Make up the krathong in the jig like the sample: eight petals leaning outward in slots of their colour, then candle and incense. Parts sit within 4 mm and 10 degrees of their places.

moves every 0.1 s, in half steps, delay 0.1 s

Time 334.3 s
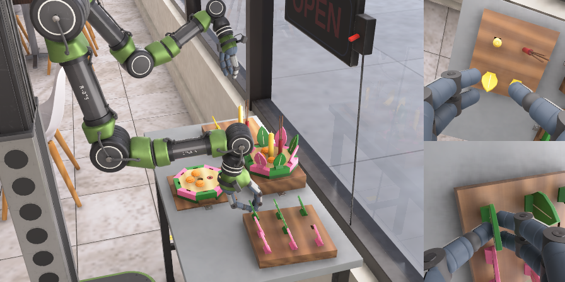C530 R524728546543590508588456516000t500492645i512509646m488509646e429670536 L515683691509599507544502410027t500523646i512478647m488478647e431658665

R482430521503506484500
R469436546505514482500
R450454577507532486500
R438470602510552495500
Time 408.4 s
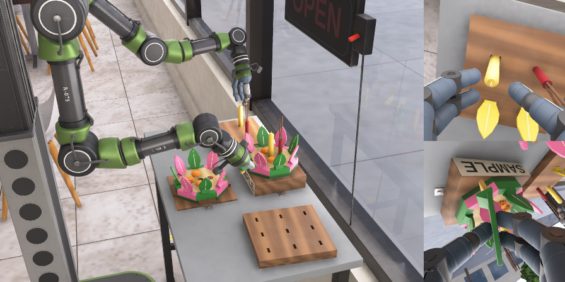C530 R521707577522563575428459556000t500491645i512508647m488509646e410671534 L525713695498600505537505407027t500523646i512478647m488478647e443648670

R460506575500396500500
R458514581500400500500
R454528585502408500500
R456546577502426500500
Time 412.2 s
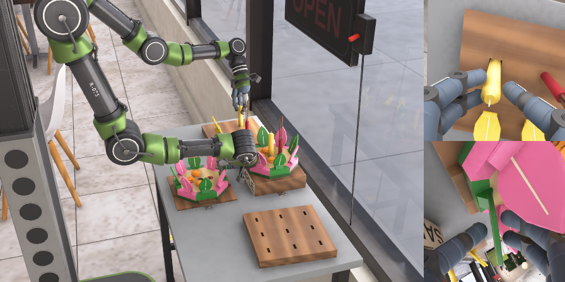C530 R507729602450562561414458473015t500483646i512516647m488516646e437668541 L524723695498600505537505407014t500516646i512485647m488485647e443648670

Rm500501500 Lt500497500i500506500m500506500
Lt500497499i500503499m500503499
R500498498 Lt500493496i500505497m500505497
R504490494 Lt500488494i500508496m500508496
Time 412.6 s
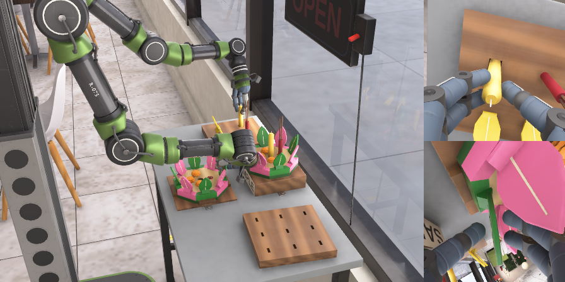C530 R506729602450562561414458473018t500482646i512517647m488517646e437668541 L524723695498600505537505407009t500514646i512488648m488488648e443648670

R511478487
R520458473 Li500509497
R527440458 Lt500490496m500509497
R527432434500508500500
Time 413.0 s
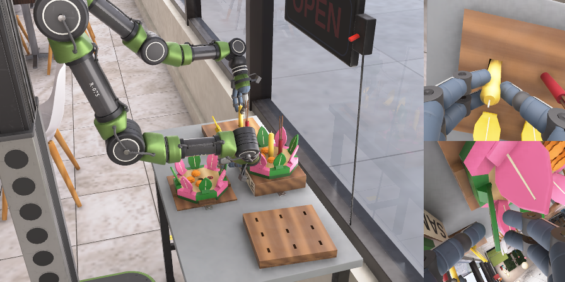C530 R508726601450562561414458473018t500482646i512517647m488517646e438668541 L524723695498600505537505407007t500512645i512488647m488488647e443648670

R517434409500520500500
R499446382500538500500
R480458360500554500500 L496496498
R465468349500566500500
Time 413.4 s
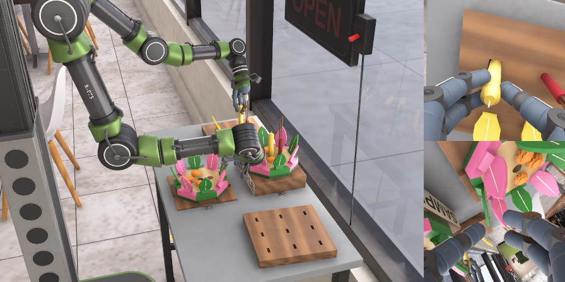C530 R512714584460562567410458486018t500482646i512517647m488517646e434669537 L524723695498600505537505407007t500512645i512488647m488488647e443648670

R457476344500572502500t500496500i500504500m500504500
R457478346502572502500t500488500i500512500m500512500
R459482353500568500500t500480500i500520500m500520500
R464484367500554500500t500474500i500526500m500526500
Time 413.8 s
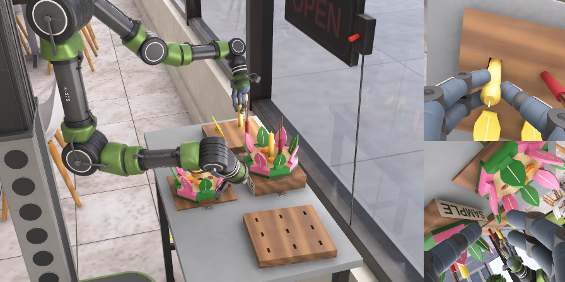C530 R506710558490562578412457523030t500476646i512523647m488523647e413671535 L524723695498600505537505407007t500512645i512488647m488488647e443648670

R470488388500536500500t500479500i500522500m500522500
R478492416500520500500m500514500
R486498443i500506499
R492500469
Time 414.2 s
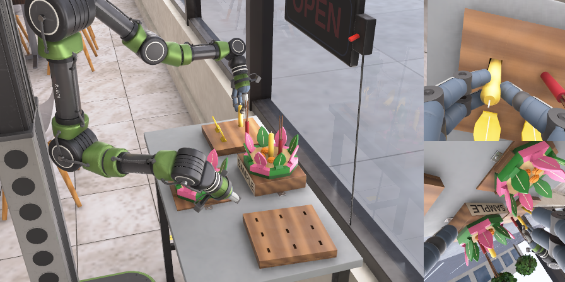C530 R501708540508562578419458541077t500453646i512546647m488546647e404671539 L524723695498600505537505407007t500512645i512488647m488488647e443648670

R495500486
hold
hold
hold
L498488500
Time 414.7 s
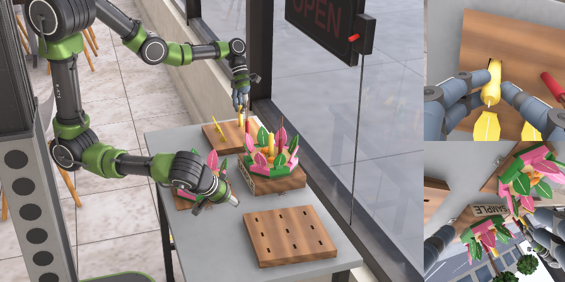C530 R501708537508562578419458541079t500452646i512547647m488547647e405671539 L524723695498600505537505407007t500512645i512488647m488488647e443648670

L498472498
L498446498
L496422496
L489398489
